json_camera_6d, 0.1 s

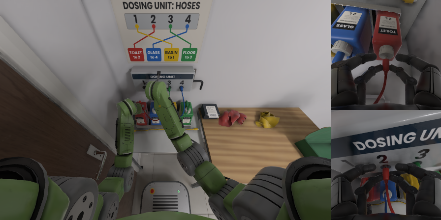R -53 -142 698, -6 -26 96, 99 10 9, 37, tips 18 -27 131, 18 27 131, -18 14 144, -18 -14 144. L -193 -4 769, -4 1 100, -100 8 -4, 37, tips 18 26 131, 18 -26 131, -18 -13 144, -18 15 145. Base. Head 0 52. Camera 841, 0 -62 -79
{"right": {"position": [-0.053, -0.142, 0.698], "rotation": [0.124, -0.961, -0.247, 0.990, 0.104, 0.091], "gripper": 0.037, "thumb": [0.018, -0.027, 0.131], "index": [0.018, 0.027, 0.131], "middle": [-0.018, 0.014, 0.144], "ring": [-0.018, -0.014, 0.144]}, "left": {"position": [-0.193, -0.004, 0.769], "rotation": [0.083, 0.996, -0.010, -0.996, 0.083, -0.042], "gripper": 0.037, "thumb": [0.018, 0.026, 0.131], "index": [0.018, -0.026, 0.131], "middle": [-0.018, -0.013, 0.144], "ring": [-0.018, 0.015, 0.145]}, "base": [0.000, 0.000, 0.000], "head": [-0.001, 0.906]}

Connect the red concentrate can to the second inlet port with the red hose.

{"right": {"position": [-0.053, -0.143, 0.699], "rotation": [0.124, -0.961, -0.248, 0.990, 0.104, 0.091], "gripper": 0.037, "thumb": [0.018, -0.026, 0.131], "index": [0.018, 0.026, 0.131], "middle": [-0.018, -0.004, 0.137], "ring": [-0.018, 0.004, 0.137]}, "left": {"position": [-0.193, -0.002, 0.772], "rotation": [0.084, 0.996, -0.013, -0.996, 0.084, -0.042], "gripper": 0.037, "thumb": [0.018, 0.026, 0.131], "index": [0.018, -0.026, 0.131], "middle": [-0.018, 0.005, 0.136], "ring": [-0.018, -0.002, 0.138]}, "base": [0.000, 0.000, 0.000], "head": [0.000, 0.906]}
